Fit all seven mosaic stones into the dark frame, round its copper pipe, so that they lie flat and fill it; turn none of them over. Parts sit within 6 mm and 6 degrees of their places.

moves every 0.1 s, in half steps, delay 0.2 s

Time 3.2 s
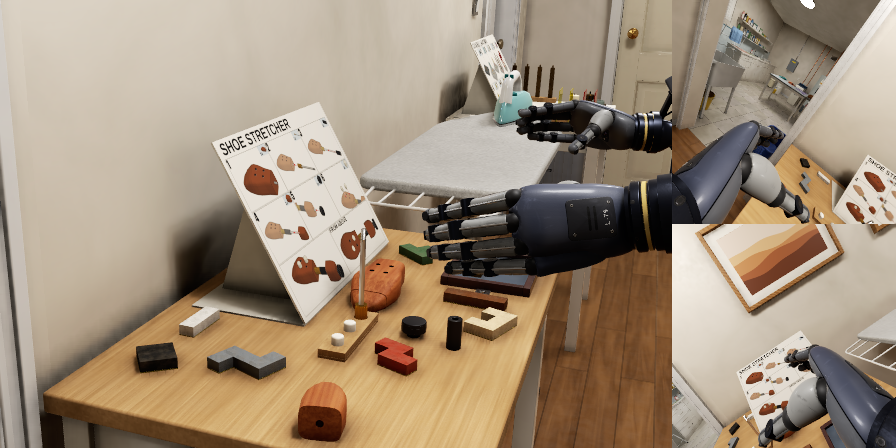C517 R583557571413521455451474583096t515488623i521606624m504606625r487607622l472604602e675618541 L536553439453536581588507547096t515512623i521394624m504394625r487393622l472396602e581595355

hold
R500494500 L500496500
R500482500e500482500 L500482500e500482500
R500466500e500466497 L500466500e501466498
R501454498e500456500 L501452498e499454502
R501448498e501452508 L501448498e495452503
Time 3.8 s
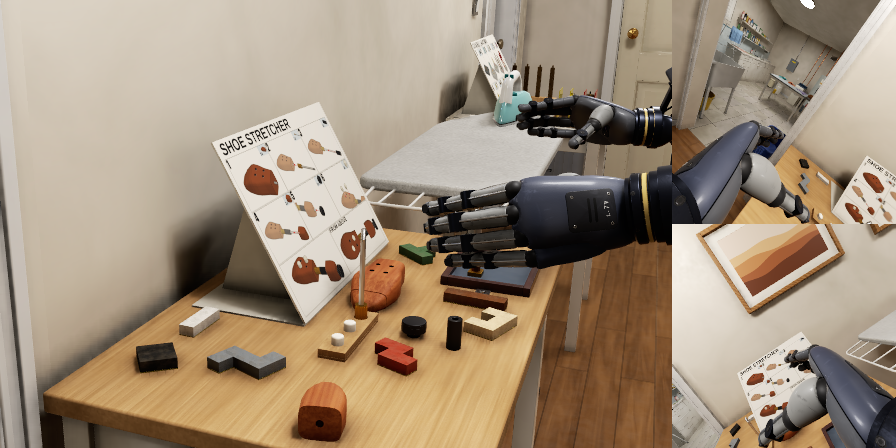C517 R582554572413521455451474583096t515488623i521606624m504606625r487607622l472604602e674616542 L536550439453536581588507547096t515512623i521394624m504394625r487393622l472396602e580593355

R500452500e501454506 L500452500e496454502
R500458500e499458502 L499458502e500458500
R500460500e498460499 L500460500e500460500
R500464500e501462496 L501464498e504464498
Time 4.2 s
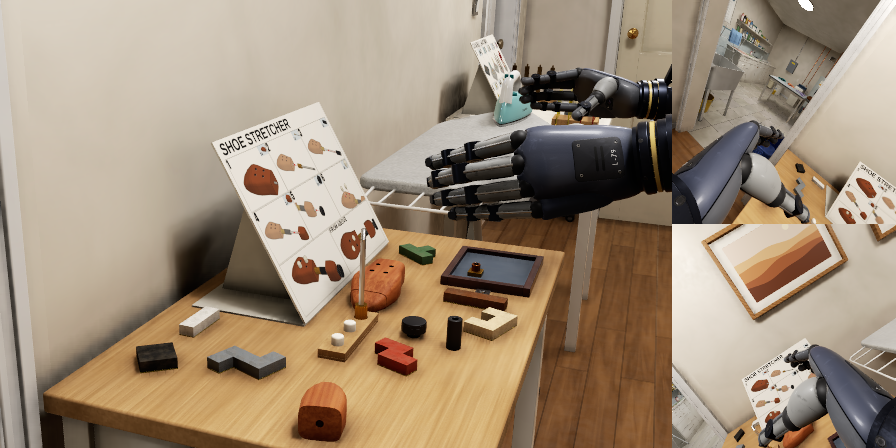C517 R583543572413521455451474583096t515488623i521606624m504606625r487607622l472604602e675606543 L536540439453537581588507547096t515512623i521394624m504394625r487393622l472396602e580583356

R500476500e502470488 L501476498e508472494
L500492500
hold
hold
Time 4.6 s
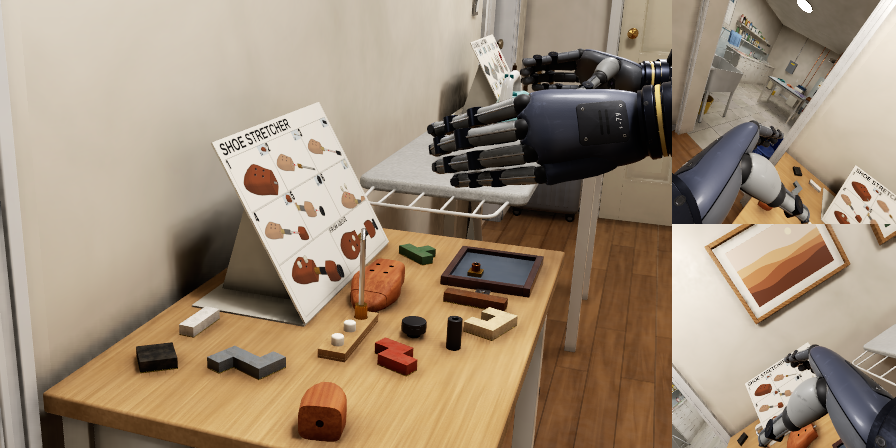C517 R583537571413521455451474583096t515488623i521606624m504606625r487607622l472604602e675598542 L536533439453536581588507547096t515512623i521394624m504394625r487393622l472396602e581575355

hold
hold
B503500500
B514500500
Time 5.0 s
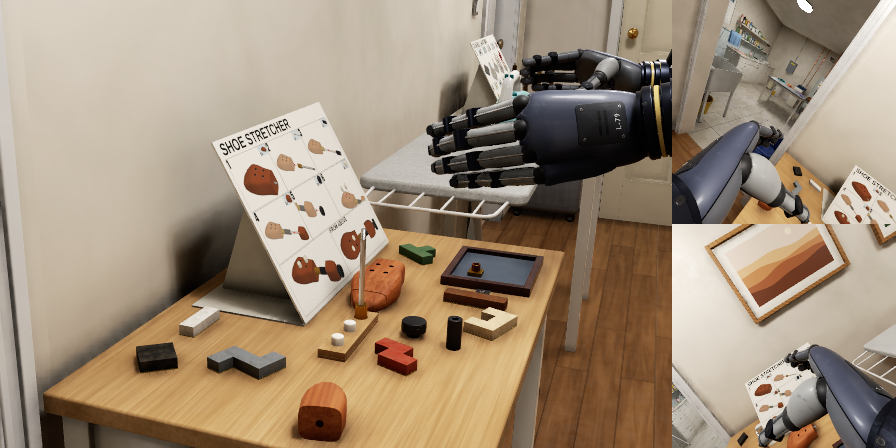C517 R583537572413521455451474583096t515488623i521606624m504606625r487607622l472604602e675598541 L536533439453536581588507547096t515512623i521394624m504394625r487393622l472396602e581575355

B529500500
B540500499
B541500499
B532500499
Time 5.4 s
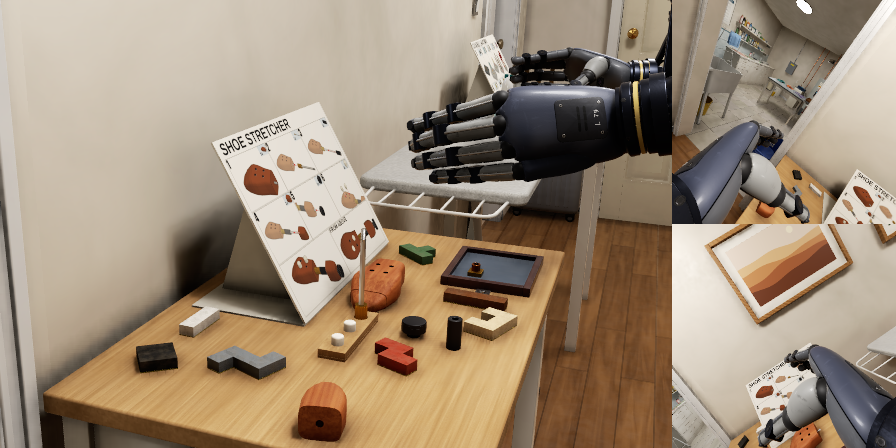C517 R572537571413521455451474583096t515488623i521606624m504606625r487607622l472604602e664598541 L525533439453536581588507547096t515512623i521394624m504394625r487393622l472396602e570575355

B516500500
hold
hold
hold
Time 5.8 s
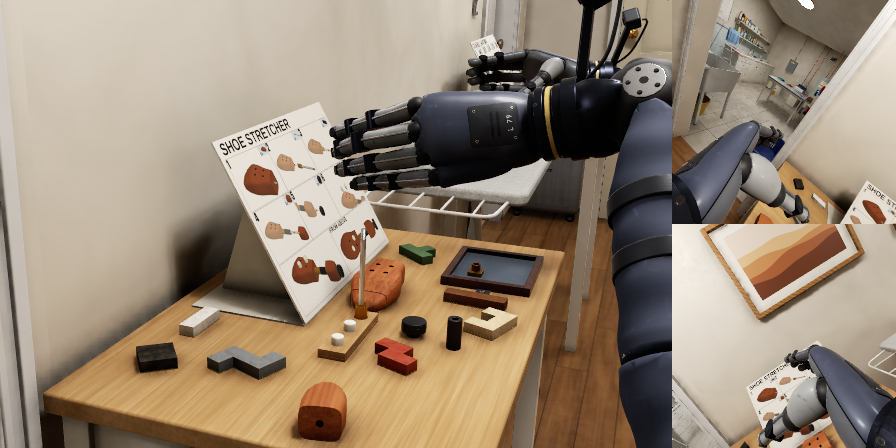C517 R563537571413521455451474583096t515488623i521606624m504606625r487607622l472604602e655598540 L516534439454537581588507547096t515512623i521394624m504394625r487393622l472396602e561575354

hold
hold
hold
hold
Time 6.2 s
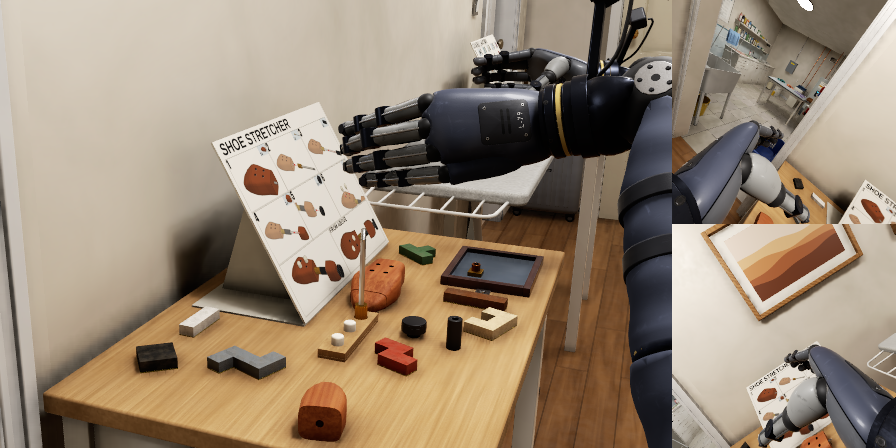C517 R563537571413521455451474583096t515488623i521606624m504606625r487607622l472604602e655598540 L516534439454537581588507547096t515512623i521394624m504394625r487393622l472396602e561575354

hold
Ri501500500r500495501
Rm501500500r500472499l501485506
Ri502500500m502500500r501440477l505454502
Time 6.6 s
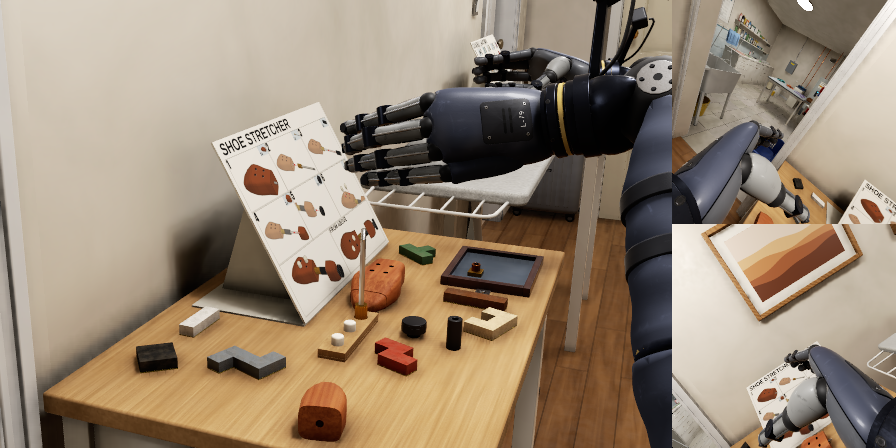C517 R563537571413521455451474583096t515488623i521606624m504606625r487606622l472604602e655598540 L516533439454536581588507547096t515512623i521394624m504394625r487393622l472396602e561575354

Rr502441452l507437478
Rr505466447l506453454
Rr503492468l504481457
Rr500500492l500499478
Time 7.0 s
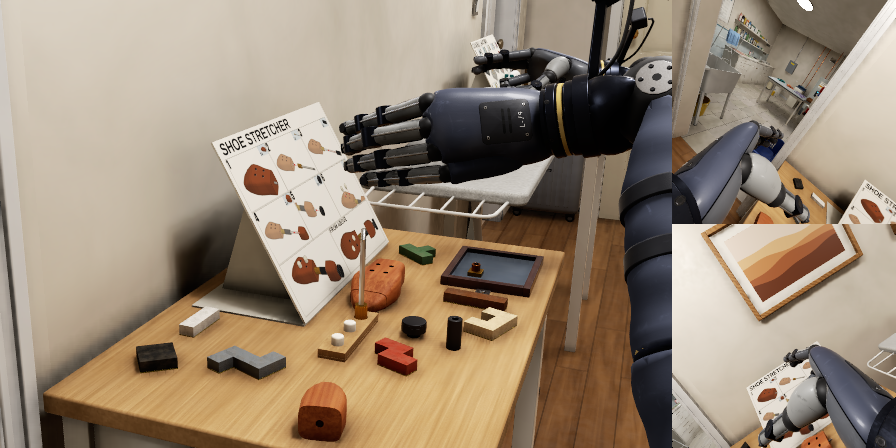C517 R563537571413521455451474583096t515488623i523605624m506606625r490542588l477546594e655598540 L516533439454536581588507547096t515512623i521394624m504394625r487393622l472396602e561575354

Rr500500498l501500496
R500500500r499501498l501501498
R491504498503498497500
R478512495506496492500l500500498e491500511
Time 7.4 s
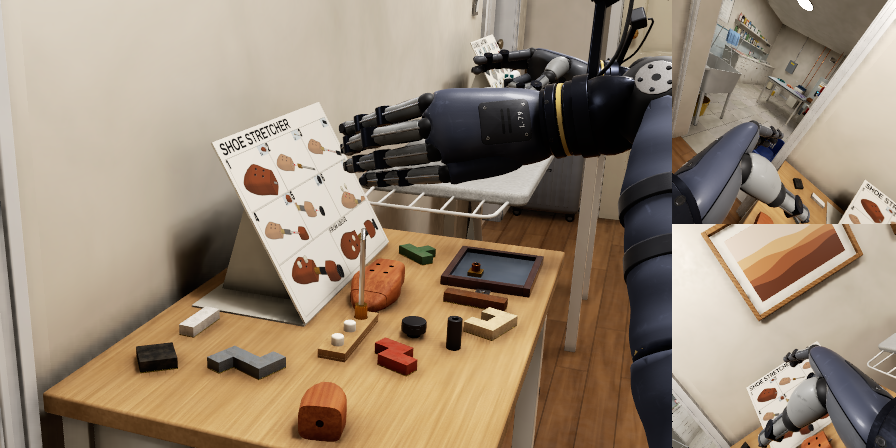C517 R563537571413521455451474583096t515488623i523606624m506606625r490540568l479538562e655598540 L516533439454536581588507547096t515512623i521394624m504394625r487393622l472396602e561575354

R462524489512494489500l500500499e479500516
R446532484518492484500e472498524
R433540478524488481500e466494532
R424550473530486476500e459490536
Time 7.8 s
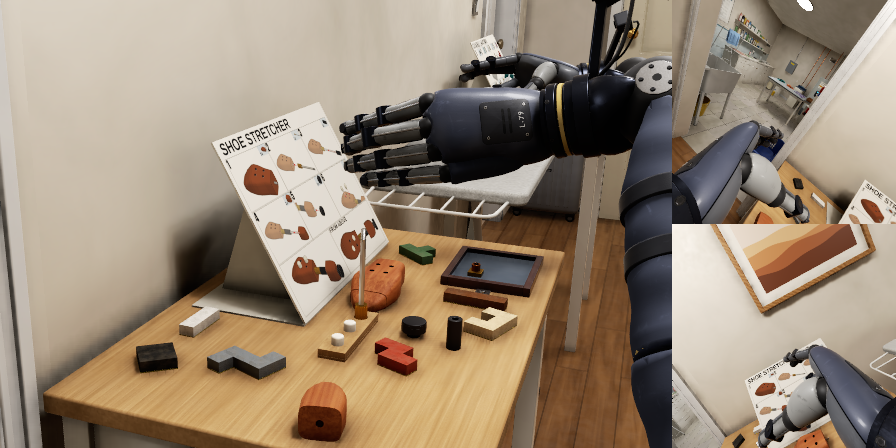C517 R557541569416530454446472579096t515488623i523606624m506606625r490540566l479539560e653598543 L516533439454536581588507547096t515512623i521394624m504394625r487393622l472396602e561575354

R419556466537484471500e453488541
R420560462544482469500e449482543
R423564462547482469500e449478543
R430566463552482468500e449474543
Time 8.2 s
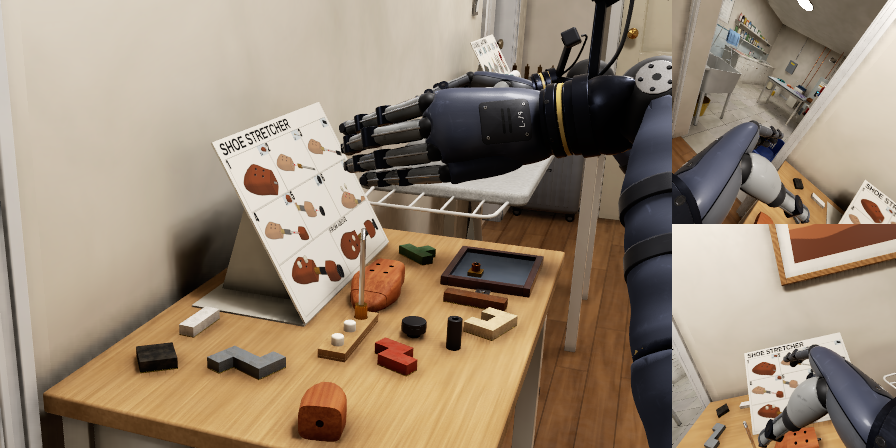C517 R538556561433560457429465561096t515488623i523606624m506606625r490541566l479539560e641595553 L516533439453536581588507547096t515512623i521394624m504394625r487393622l472396602e561575354

R439564467555482468500e448472540
R448560472557482469500e451468537
R458554481554484472500e456468534
R468548489552486475500e463470529
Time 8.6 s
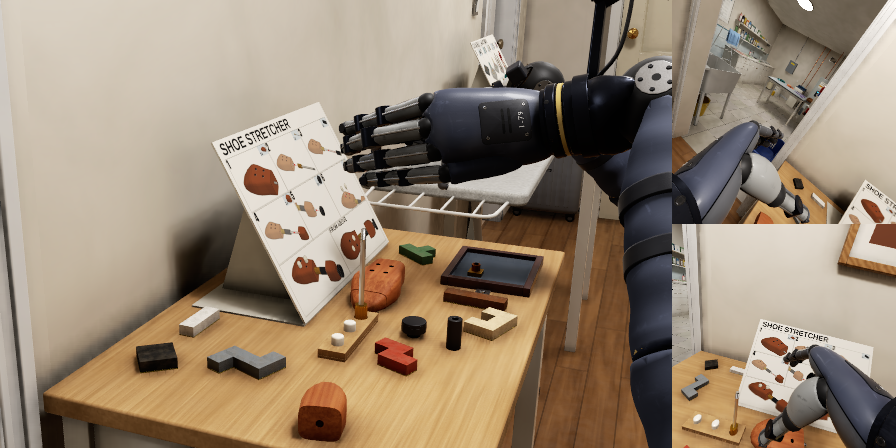C517 R527569556453585476415464539096t515488623i523606624m506606625r490541566l479539560e633590560 L516533439454536581588507547096t515512623i521394624m504394625r487393622l472396602e561575354

R477540494546486479500e468472526
R486530498541488482500e475474521
R490522502533492486500e480480515
R493514502523496491500e487484510
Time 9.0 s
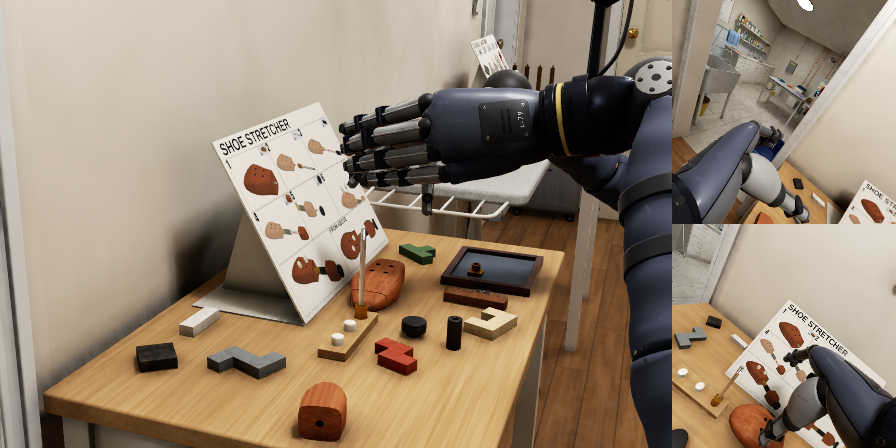C517 R520580555472596509405471514096t515488623i523606624m506606625r490541566l479539560e623582568 L516534439454537581588507547096t515512623i521394624m504394625r487393622l472396602e561575354

R496508502512498495500e493492505
R500502500504498498500
hold
R500500500
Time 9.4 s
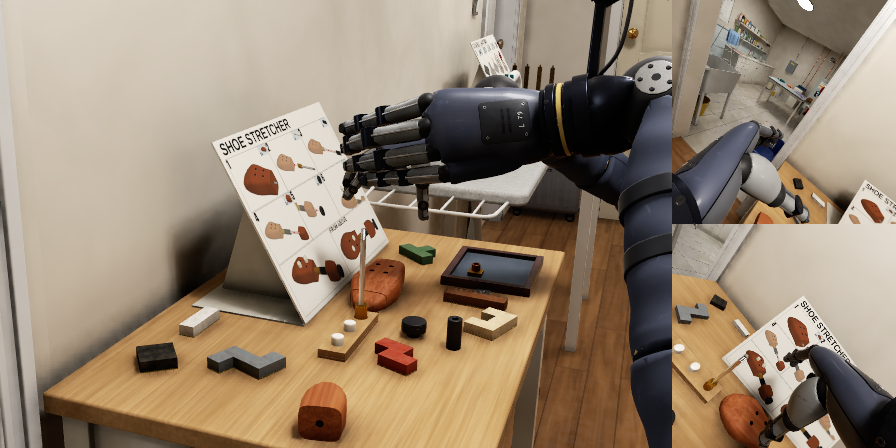C517 R520583556477595520404475509096t515488623i523606624m506606625r490541566l479539560e621580569 L516533439454536581588507547096t515512623i521394624m504394625r487393622l472396602e561575354

hold
R498500499t500504501i500493501m500496500
R488498498t500512501i500485501m500488500
R475498495501500498500i501486501m500488500
R458500488t500513500i501489500m500488500
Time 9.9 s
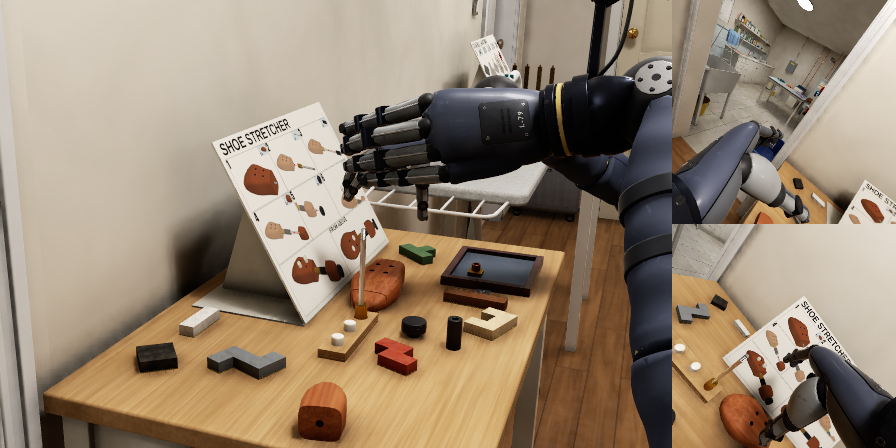C517 R519583555477595520404475508092t515493624i523598626m506602625r490541566l479539560e620579569 L516533439454536581588507547096t515512623i521394624m504394625r487393622l472396602e561575354

R442502483503500497500t500512500i500489500m500488500
R427504476t500513500i500489500m500488500
R416506467500502497500t500513500i500489500m500488500
R416510454497504500500t500512500i500490500m500488500
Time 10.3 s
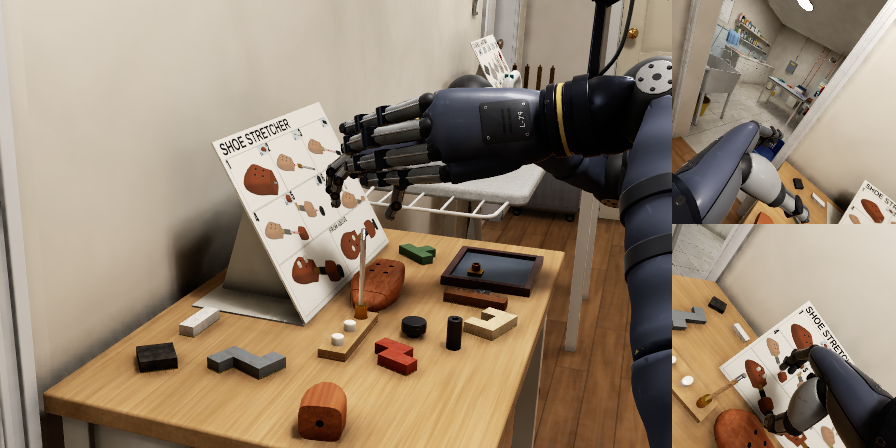C517 R506583552479595521403477508060t515509624i524582626m506585625r490541566l479539560e607574571 L516533439453536581588507547096t515512623i521394624m504394625r487393622l472396602e561575354

R419512444497506503500t500509500i500495500m501495500
R427516434497508503500t500502500i500496500m501495500
R434520429496510502500t500502500m500497500
R434528432497514497500t500502499i500496499m500496499r500500499
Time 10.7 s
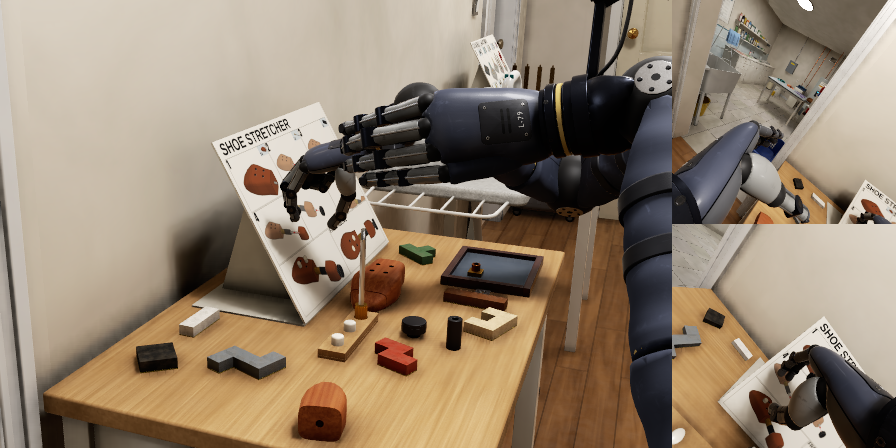C517 R489586541480596521404477513039t515520624i524573626m507576625r490541566l479539560e587579561 L516533439453537581588507547096t515512623i521394624m504394625r487393622l472396602e561575354

R429532441501520493500t500502500i500500499m500498500
R423536462506520487500i500501500
R416538482510520482500
R417538504512518479500
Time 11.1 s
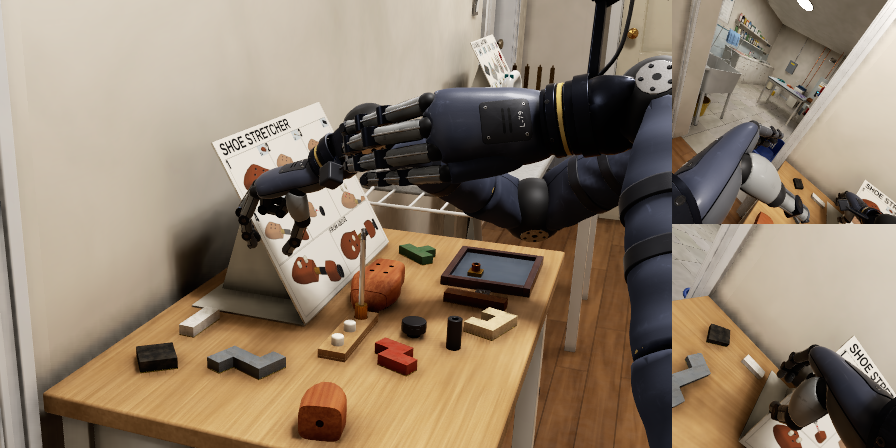C517 R473593529489597523405483526035t515522624i524572625m507572625r490540566l479539560e569582544 L516533439453536581588507547096t515512623i521394624m504394625r487393622l472396602e561575354

R420538515511514478500
R431540521511510481500
R441540521510506485500
R460536516505504491500
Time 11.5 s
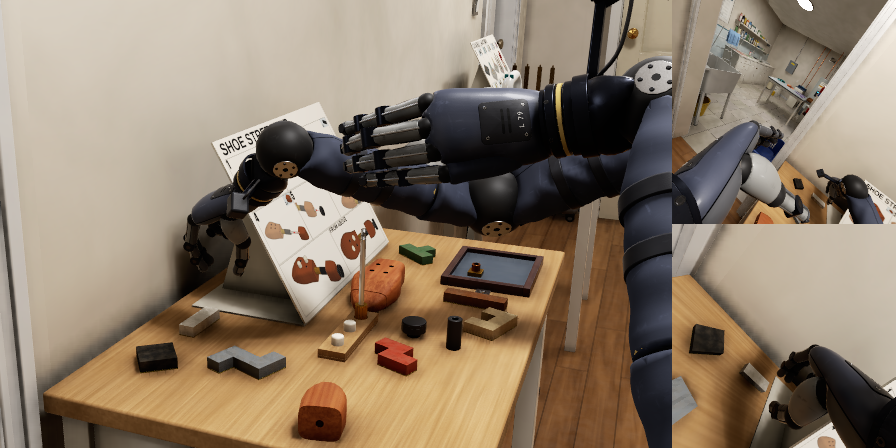C517 R458600531507595530407495535035t515522624i524573625m507572625r490540566l479539559e555575531 L516533439453536581588507547096t515512623i521394624m504394625r487393622l472396602e561575354

R478534511503502497500
R492528506
R499520502
R500512503500500500500
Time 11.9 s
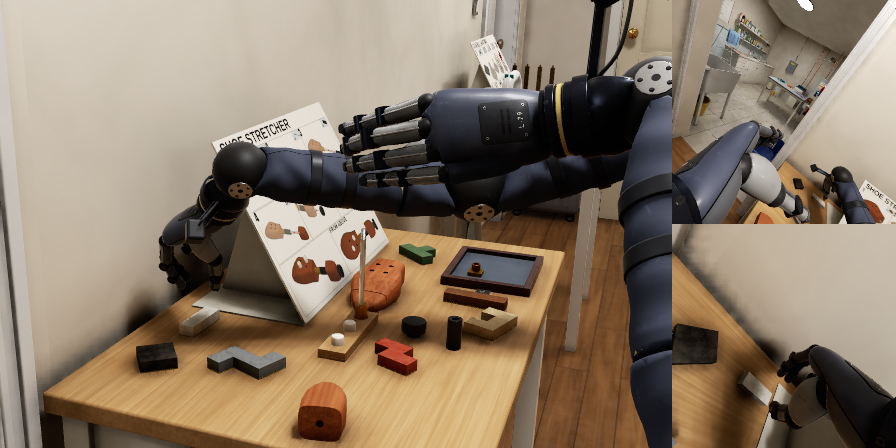C517 R451608534514593534407500538035t515522624i524573625m507572625r490540566l479539559e547567521 L516533438454536581588507547096t515512623i521394624m504394625r487393622l472396602e561575354

hold
R500502500
hold
hold
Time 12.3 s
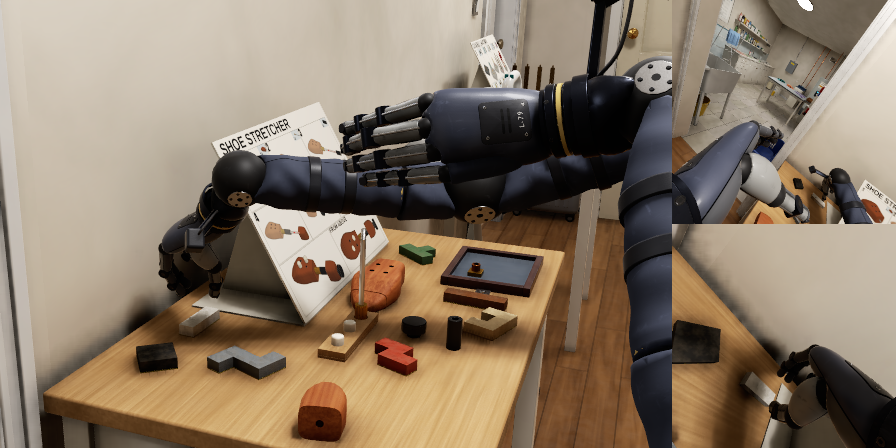C517 R451610534514593534407500538035t515522624i524573625m507572625r490540566l479539559e547567520 L516533439454536581588507547096t515512623i521394624m504394625r487393622l472396602e561575354

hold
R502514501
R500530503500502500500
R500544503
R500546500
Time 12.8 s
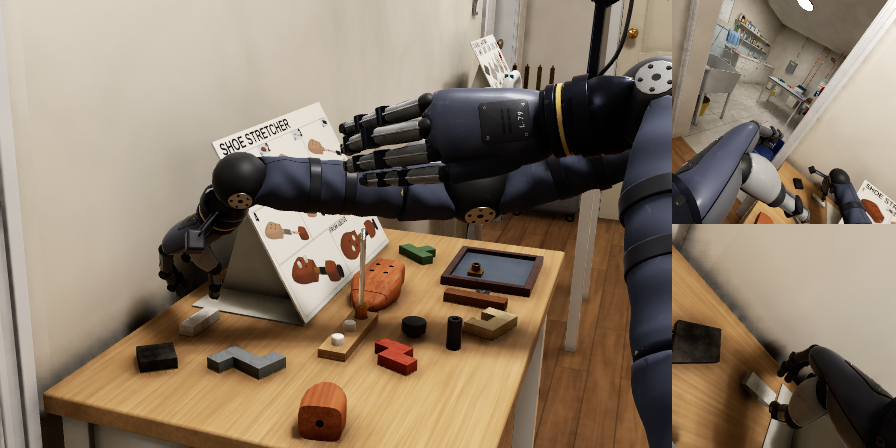C517 R451611534514593534407500538035t515522624i524573625m507572625r490540566l479539559e547567520 L516533439454536581588507547096t515512623i521394624m504394625r487393622l472396602e561575354

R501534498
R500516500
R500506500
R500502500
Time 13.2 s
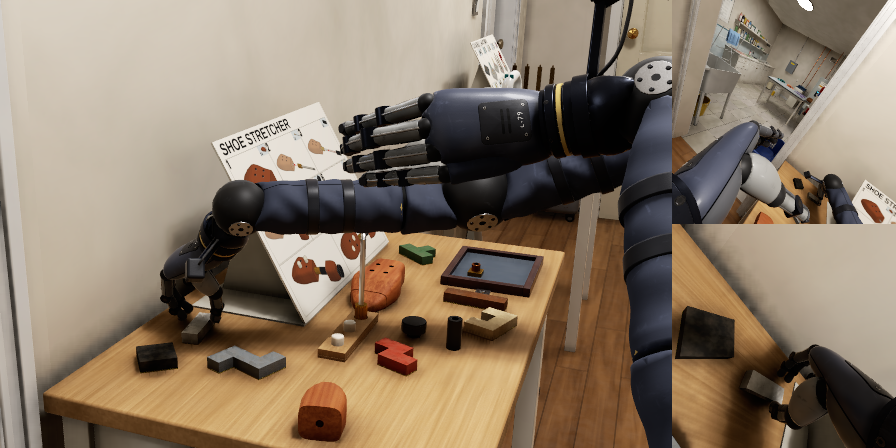C517 R451621534515593534408500539036t515521624i524573625m507572625r490540566l479539559e547569517 L516533438454536581588507547096t515512623i521394624m504394625r487393622l472396602e561575354

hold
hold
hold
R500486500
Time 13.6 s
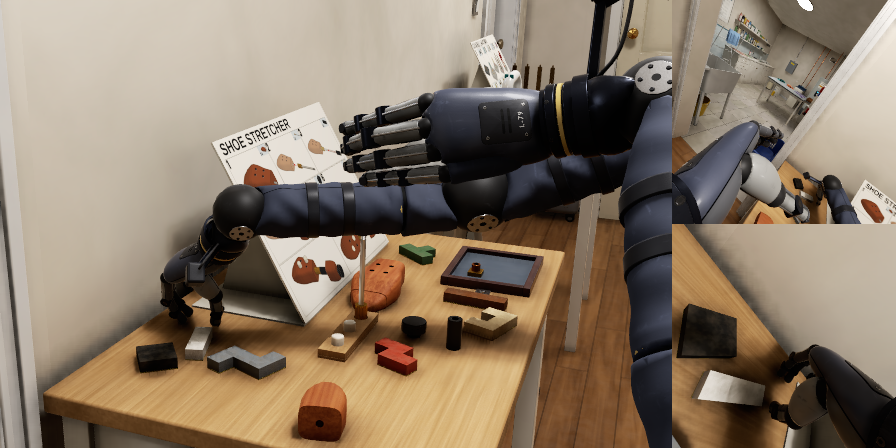C517 R451621534514593534408500539036t515521624i524573625m507572625r490540566l479539559e547569517 L516533439454536581588507547096t515512623i521394624m504394625r487393622l472396602e561575354

R500470497499498502500
R502458488499492504500
R505456478498484506500
R508464465496476507500
